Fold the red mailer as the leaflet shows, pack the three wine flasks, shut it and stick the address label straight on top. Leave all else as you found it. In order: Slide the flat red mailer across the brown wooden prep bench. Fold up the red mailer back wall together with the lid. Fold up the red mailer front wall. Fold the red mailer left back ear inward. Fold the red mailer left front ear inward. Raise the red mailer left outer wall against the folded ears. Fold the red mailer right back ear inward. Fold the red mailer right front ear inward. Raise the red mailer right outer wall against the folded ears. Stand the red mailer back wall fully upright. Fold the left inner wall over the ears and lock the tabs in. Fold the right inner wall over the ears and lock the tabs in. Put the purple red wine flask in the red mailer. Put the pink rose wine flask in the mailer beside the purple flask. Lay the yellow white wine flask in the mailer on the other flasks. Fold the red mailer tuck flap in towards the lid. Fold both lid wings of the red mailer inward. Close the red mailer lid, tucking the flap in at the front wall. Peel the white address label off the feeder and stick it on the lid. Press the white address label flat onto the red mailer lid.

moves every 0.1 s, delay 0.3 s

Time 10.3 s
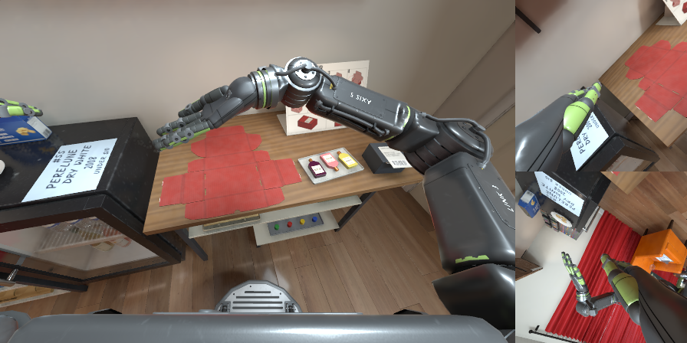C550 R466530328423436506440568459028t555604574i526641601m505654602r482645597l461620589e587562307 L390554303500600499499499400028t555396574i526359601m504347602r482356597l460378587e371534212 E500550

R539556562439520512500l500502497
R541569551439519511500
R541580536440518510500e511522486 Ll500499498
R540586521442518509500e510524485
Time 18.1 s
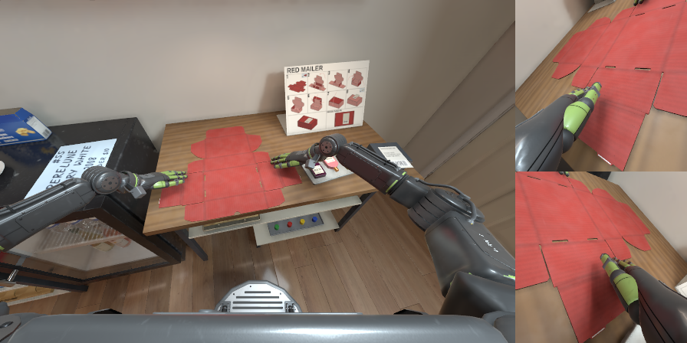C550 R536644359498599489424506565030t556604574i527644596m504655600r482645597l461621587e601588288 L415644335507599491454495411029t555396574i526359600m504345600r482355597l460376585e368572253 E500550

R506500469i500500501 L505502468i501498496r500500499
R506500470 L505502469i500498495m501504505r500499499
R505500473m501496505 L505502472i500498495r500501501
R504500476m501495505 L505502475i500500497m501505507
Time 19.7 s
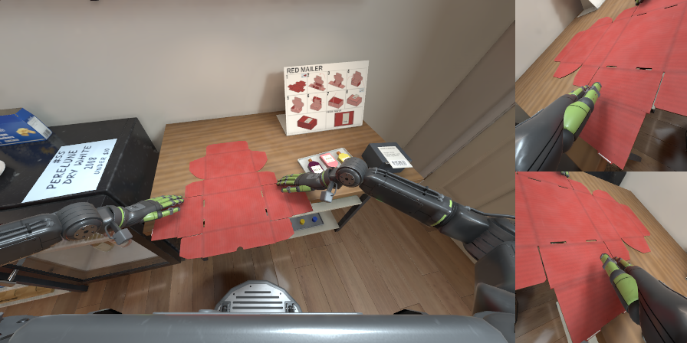C550 R539640332499599488424507564027t556604574i527643597m506650606r482645597l461622587e615586273 L418642309507599490454495411028t555396574i527356597m505350606r482356598l460376585e364554241 E500550

R462497462502487497500 L485501531509513498500m499494494
R461497461502487497500 L485503531510514498500m499496495
R462497460502487497500 L485502531511513498500r500501500
R464497461502487497500 L485502531511513498500r500501500
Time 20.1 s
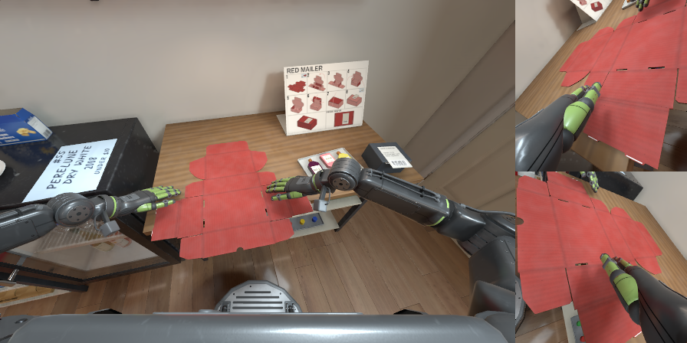C550 R526636319504599491415508551029t556604574i527643597m505653603r482645597l461622587e611588277 L413641320508600499441504419028t555396574i527356597m505349604r482357600l460376585e364558243 E500550

R467498464501488498500 L486502531511514498500r500497496
R475503473501491498500 L486503531511514498500r500495494
R486511484501495499500 L485503531511513498500
R495516493500498500500 L486503532511513498500
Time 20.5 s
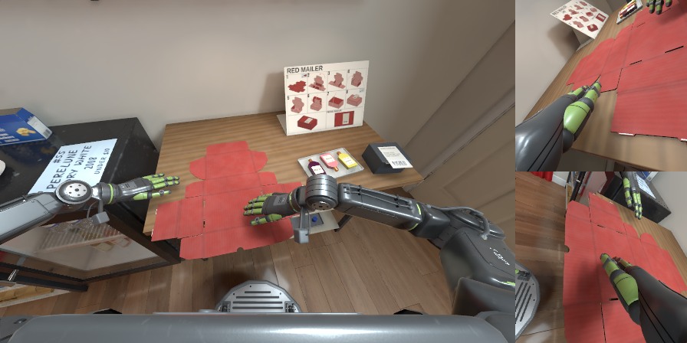C550 R510635303510599495407511534029t556604574i527643597m505653602r482645597l461622587e601594284 L406643335514598513426519435029t555396574i527356597m504347602r483360604l460376585e367569248 E500550

R499515498 L487503532510512498500
R500514501 L494503532508509499500
R501513502 L503504531504505500500
R502511501m499499501 L507503523501502500500
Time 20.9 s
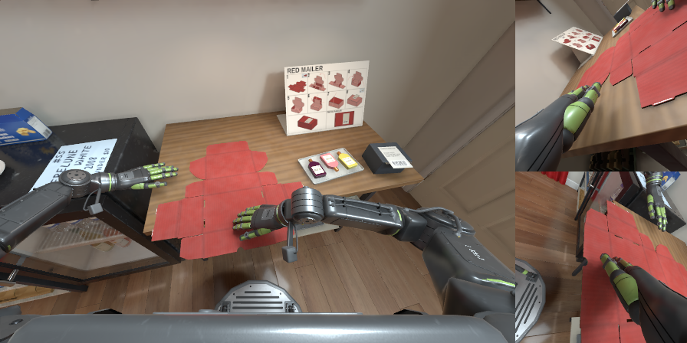C550 R505641299512599496405512530029t556604574i527643597m505653602r482645597l461622587e598598284 L401644350522594524416531455029t555396574i527356597m504347602r483358602l460376585e374584259 E500550

R501506501500500499500 L504501510
R501502500m499499502
Rm500500501r499498502
hold
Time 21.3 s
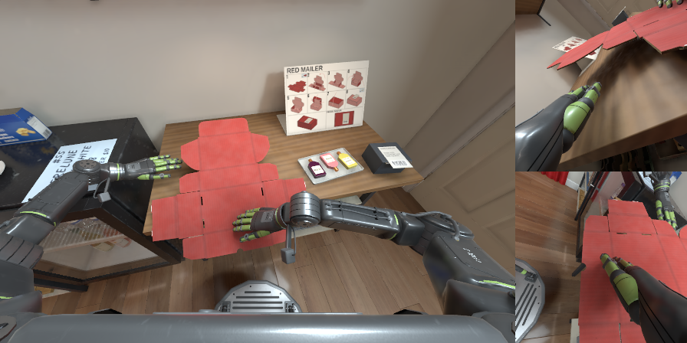C550 R505645299510599497405511530029t556604574i527643597m505654602r483646596l461622587e597599283 L402646360524593527415534460029t555396574i527356597m504347602r483358602l460376585e381589270 E500550

Rr499498502
Rm499500500r499498503 L501499500
L500499500
Rl499502497
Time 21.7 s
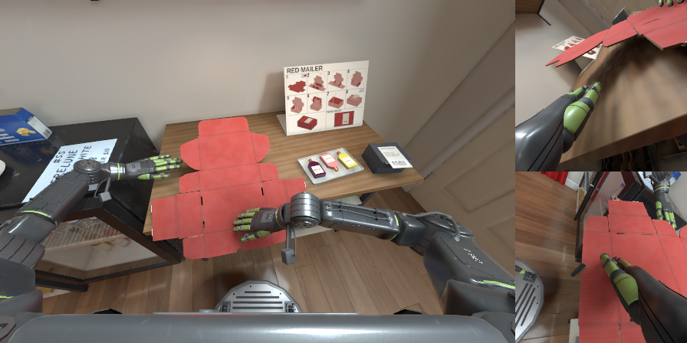C550 R505645300510599497405510530029t556604574i527643597m505654602r483646596l461622587e598599283 L402646360524593527415533460029t555396574i527356597m504347602r483358602l460376585e381589270 E500550

Rm499500499 L500499499
L501499499
Rm500500499
Rm500501497r499498502
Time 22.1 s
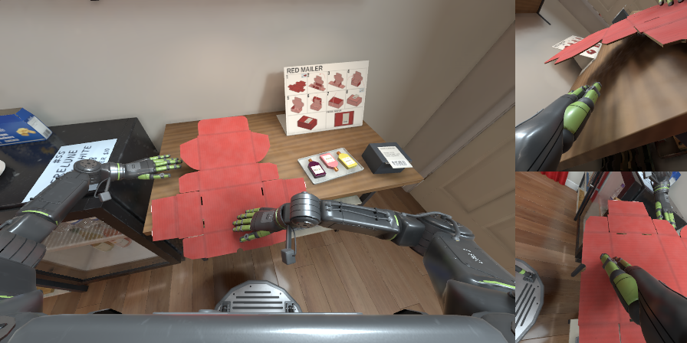C550 R505645300510599497405510530029t556604574i527643597m504653603r483646597l460622587e598599283 L402646360524593527415533460029t555396574i527356597m504347602r483358602l460376585e381589271 E500550

Rm500502496
Rm500502496 L503499500501500500500e499498501
Rm500502495 L514501505503501497500e504503505
Rm500503494r498498502 L525503511504502494500
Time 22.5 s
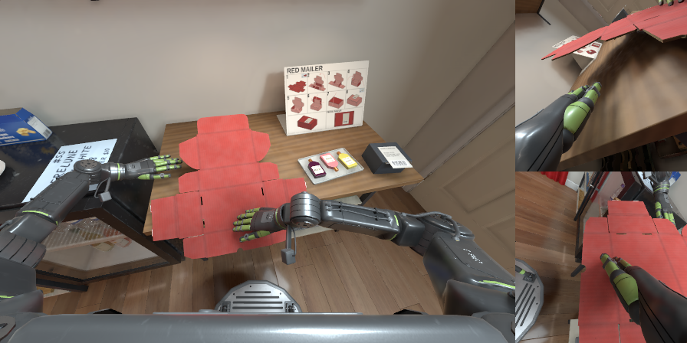C550 R505645300510599497405510530029t556604574i527643597m504652604r483645597l460622587e598599283 L402646360524593527415533460029t555396574i527356597m504347602r483358602l460376585e381589270 E500550

Rm499503493 L530504514505502493500
Rm499502497 L531504514505501493500
Rm500499502 L531505513505501493500
Rm500499502r498497504 L530505513505502493500
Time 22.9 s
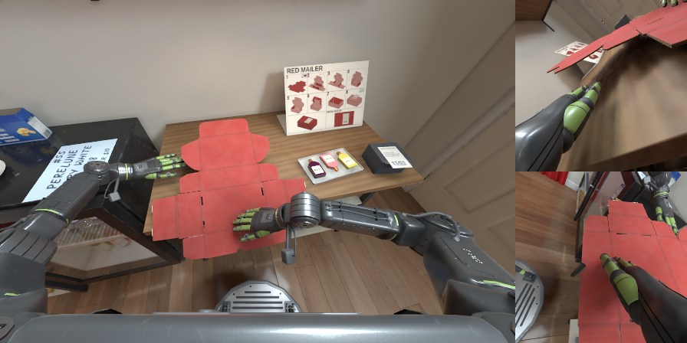C550 R505645300510599498405510529030t556604574i527643597m504655598r483646596l460622587e598599283 L411648365532590531417542464029t555396574i527356597m504347602r483358601l460376585e385593274 E500550

Rr498496504 L530505513505502493500
R501500499m500499502 L529503513505501493500
R501493497m500497504 L520498510505501494500
R500486496499502498500m500499502 L509492506505501495500
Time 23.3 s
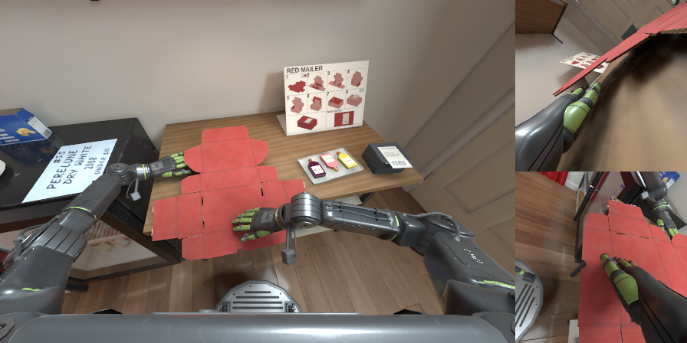C550 R505644300510600498405510529030t556604574i527643597m504655598r482646597l460622587e598599283 L425650371542583536421553470029t555396574i527356597m504347602r483358601l460376585e394599280 E500550

R496485498500503501500m500499502r500498502e497495507 L503493502503501497500
R492488502502504505500r501502498
R487498509503506509500r502503498 L500498499m500500501
R483506515505508512500 Lm500501501
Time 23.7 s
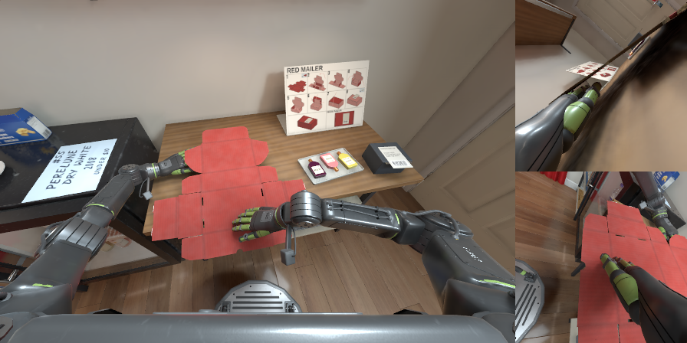C550 R504640299509600497406510532030t556604574i527643597m504654601r481642600l460622587e597598284 L431648374549577540425561474029t555396574i527356597m504347602r483358601l460376585e399601282 E500550

R482511518506509513500 Lm500500501
R481511517507509514500r500501499 Lm500499499
R482511516506509514500r500502498
R484511515506508512500 Li500500499
